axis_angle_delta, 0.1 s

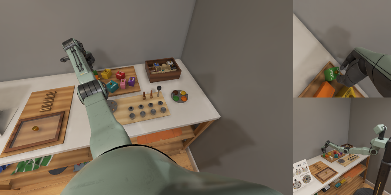R 919 142 88, 0 -17 -98, 100 1 0, 10, tips 19 36 149, 21 76 151, 8 53 90, -13 48 80. Base. Head -19 52. Camera 102 -24 624, 59 -20 -78, -33 -95 0

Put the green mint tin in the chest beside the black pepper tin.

position: 0.0 0.6 -0.9; rotation: -0.04 -0.95 -0.32 0.4; gripper: 0.4; thumb: 0.0 0.4 0.0; index: 0.1 -0.6 0.0; middle: 0.0 0.0 0.0; ring: 0.0 -0.1 0.0
base: 0.0 0.0 0.0
